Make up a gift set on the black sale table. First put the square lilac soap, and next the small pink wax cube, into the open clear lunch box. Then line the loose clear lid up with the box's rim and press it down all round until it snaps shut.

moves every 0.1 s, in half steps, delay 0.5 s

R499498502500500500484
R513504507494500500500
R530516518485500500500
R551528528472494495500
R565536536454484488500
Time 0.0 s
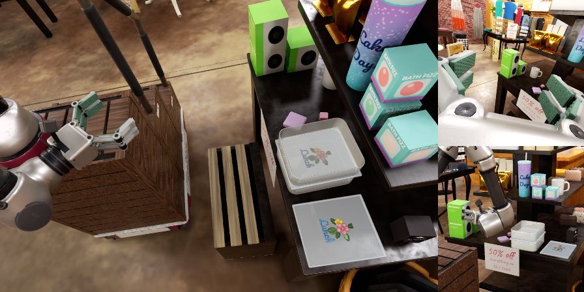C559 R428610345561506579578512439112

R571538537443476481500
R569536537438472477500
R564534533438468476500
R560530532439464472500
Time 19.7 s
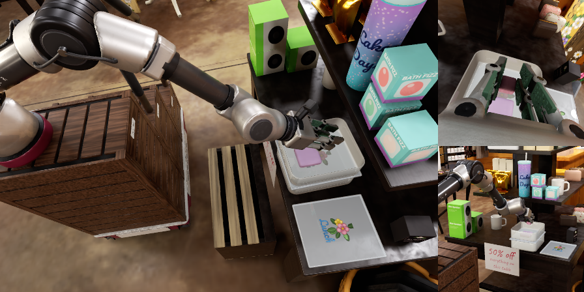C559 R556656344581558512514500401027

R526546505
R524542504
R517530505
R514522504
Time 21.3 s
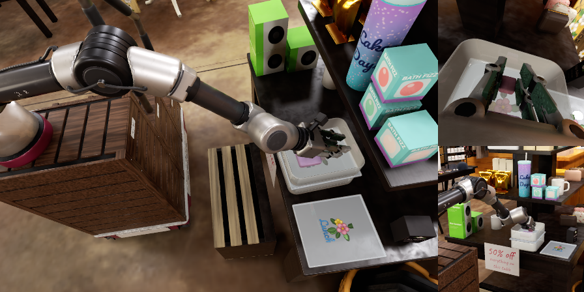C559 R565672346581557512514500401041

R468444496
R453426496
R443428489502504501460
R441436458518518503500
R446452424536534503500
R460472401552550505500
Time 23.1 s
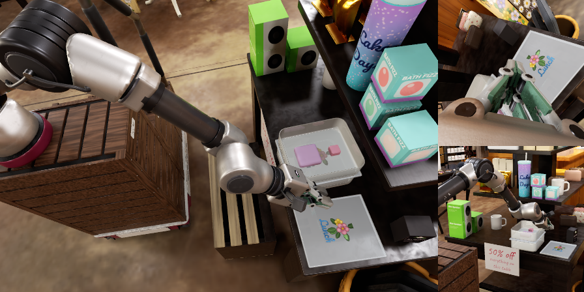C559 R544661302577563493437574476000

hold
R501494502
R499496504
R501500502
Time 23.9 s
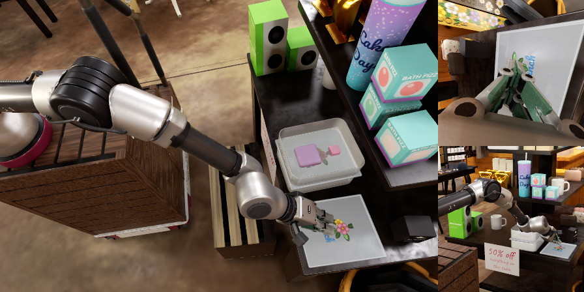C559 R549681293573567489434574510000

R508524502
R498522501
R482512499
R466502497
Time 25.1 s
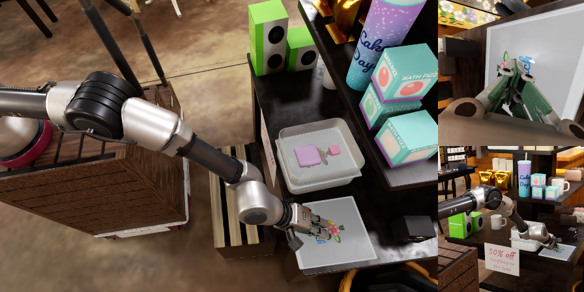C559 R546693292574566489434575510000

R412498489498486468500
R411502491497484464540
R420510491499484458500
R432518492500482454500
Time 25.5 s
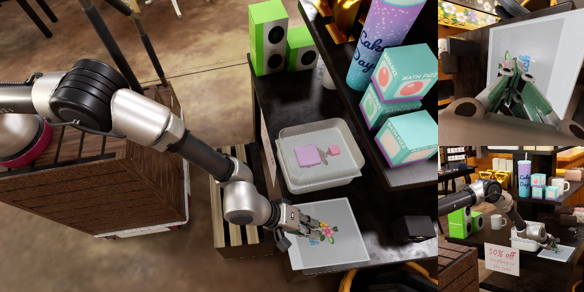C559 R541689292575565489436576509000

R448526495501480451500
R461530498503482451500
R481532501503486457500
R499528504503492466500
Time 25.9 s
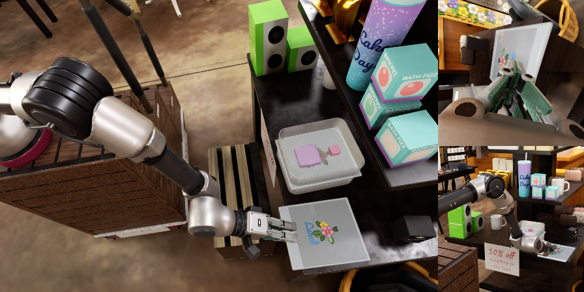C559 R524688290588547496453588502000

R501516502
hold
R498496501501500498500
R499498502
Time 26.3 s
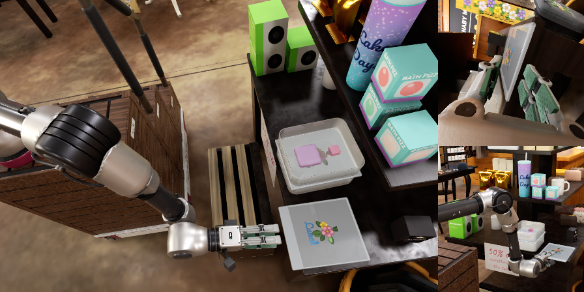C559 R512693289598516507484599499040

hold
R502496501
R516496502
R531496506
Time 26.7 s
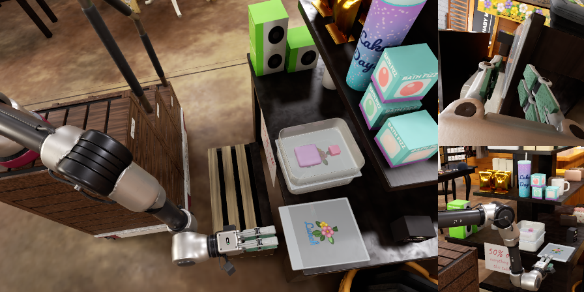C559 R512697289599501511499600500040

R538496506500502500500
R534494505
R530496506
R526496505
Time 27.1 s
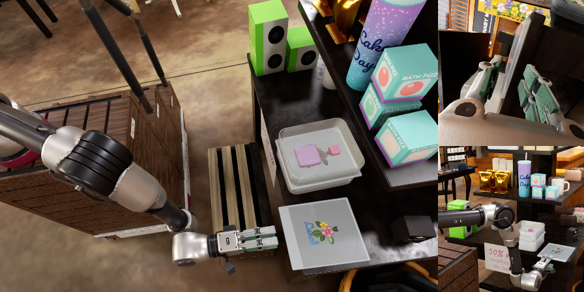C559 R513697289599500511500600500040

R514496502
R504494501
hold
R498496501498500499460
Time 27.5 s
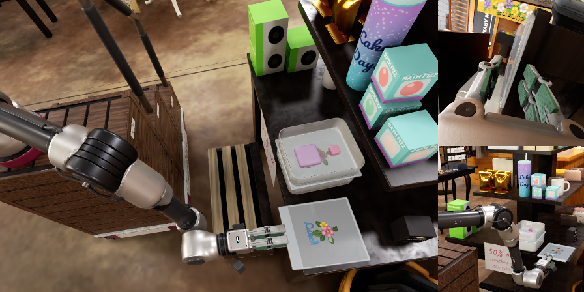C559 R520697290599500510500600500040

hold
hold
hold
R499496502
hold
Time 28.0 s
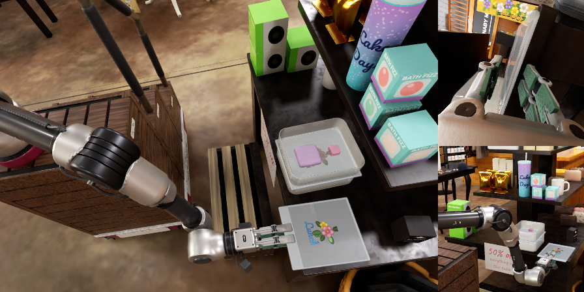C559 R524697290599500510500600500040

hold
hold
hold
hold
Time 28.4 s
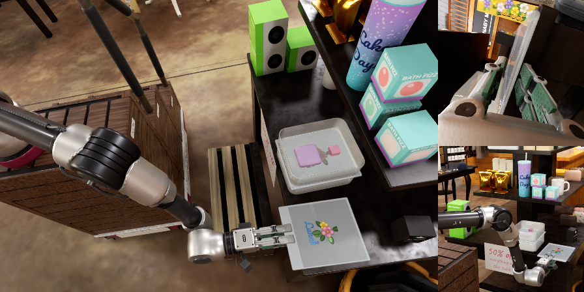C559 R524697290599500510500600500016

R498466501
R498432501
R499402502
R500384500
R500374500501500498500
R500378508
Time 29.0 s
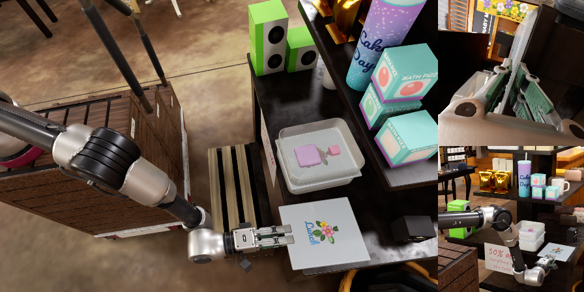C559 R524697290599501510499600500009

R498402539501498498500
R495428573
R494462602500498500500
R494488616500496500500
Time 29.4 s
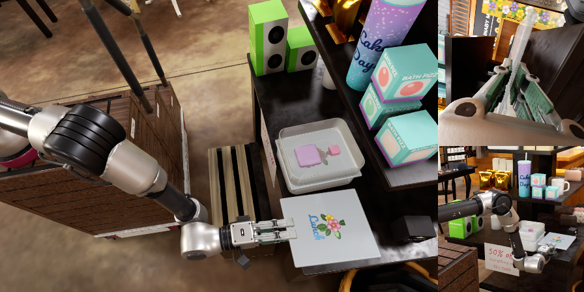C559 R524672290600500510500600500009

R493498622501496498500
R493500622501496498500
R492500616
R494502602500496500500
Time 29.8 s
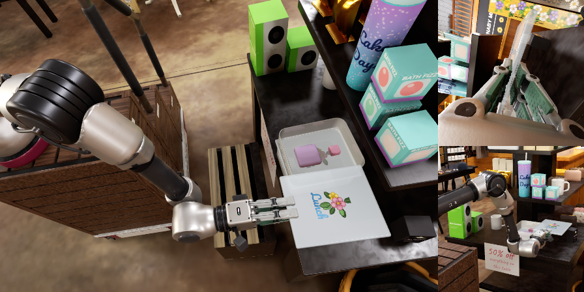C559 R523657300599500510500600500009

R496512571
R498520541
R497514518
hold
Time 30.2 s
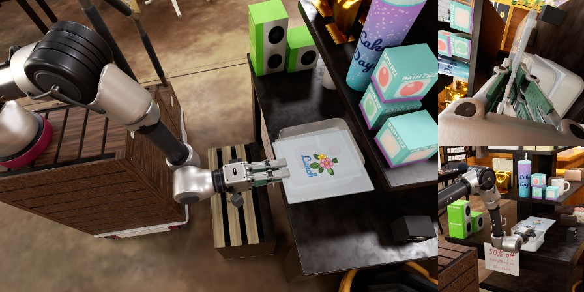C559 R522658326599500512500600500009

hold
hold
R497504503
R497510505499498498500
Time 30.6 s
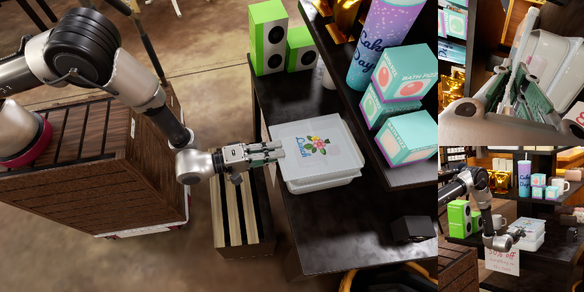C559 R521662339599500514500600500009

R498512506
R499510504500500500519
R499506504
hold
R498496501
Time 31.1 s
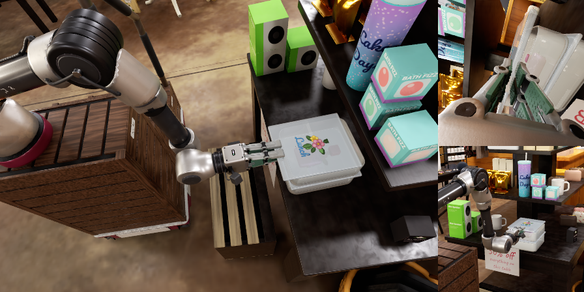C559 R521663340599500515500600500009

hold
hold
R494496500
R476496498
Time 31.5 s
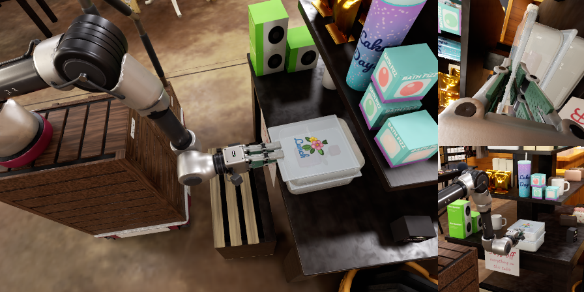C559 R521665340599500515500600500014

R456496495499500502472
R456496495498500516500
R468494496496500530500
R478494496493500542500
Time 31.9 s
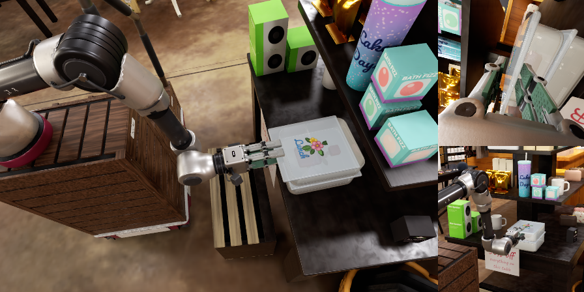C559 R521665340599500515500600500028

R486494498492500547500
R494494500494500548500
R500498500494500546500
R504498499494500538500
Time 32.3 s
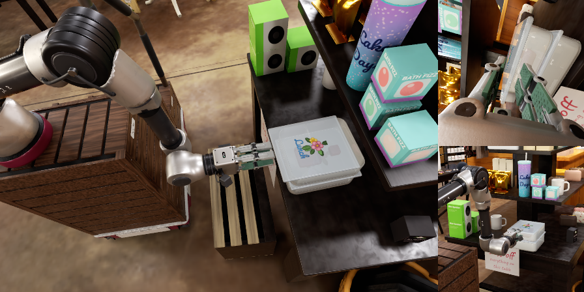C559 R513665339599508514492600499028

R504496499495500528500
R500496500498500516500
hold
hold
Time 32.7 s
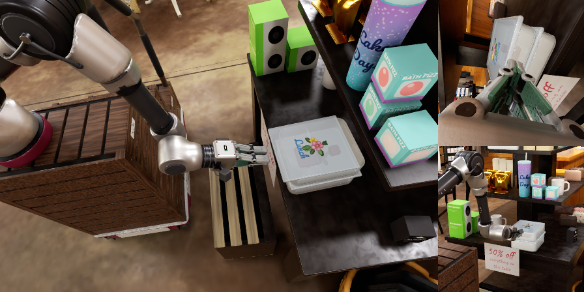C559 R511665338590541513460591494000

hold
hold
R501496502
R501498504
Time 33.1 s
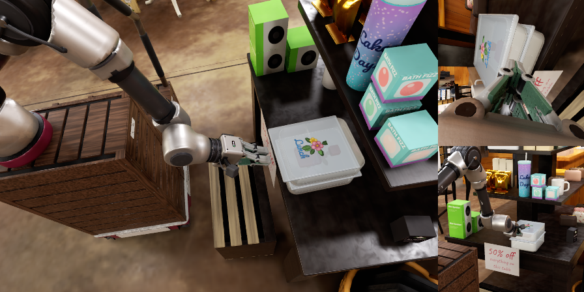C559 R512665338582556512445583492000

hold
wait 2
R509498506
R518500511
R522500510
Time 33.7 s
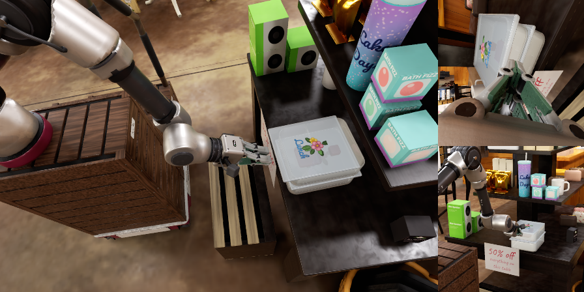C559 R512665338582556512445583492000

R521498506
R519496505
R519494505
R519496505
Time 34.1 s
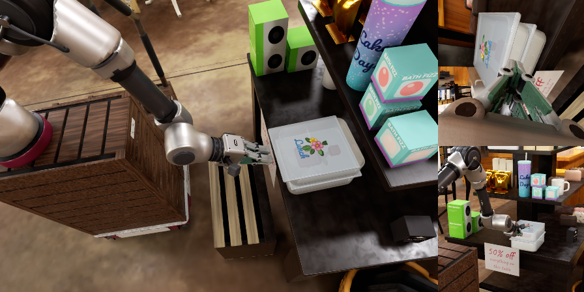C559 R514666339582556512445583492000

R518496503
hold
R499492502
R494478500
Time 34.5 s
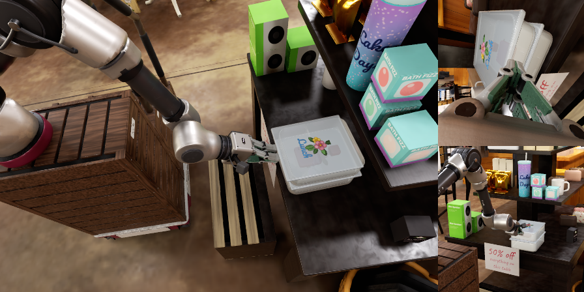C559 R518666340582556512445583492000

R492462498
R507456487
R527460476
R538474465
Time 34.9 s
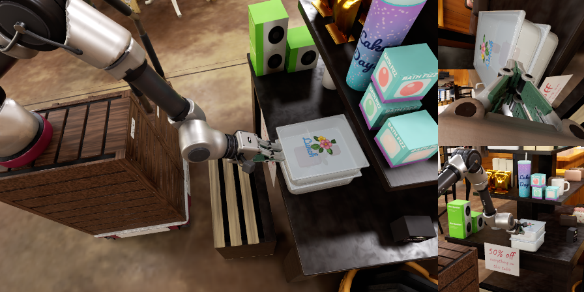C559 R522666340582556512445583492000

R542484459
R541490461
R533494467
R517494482
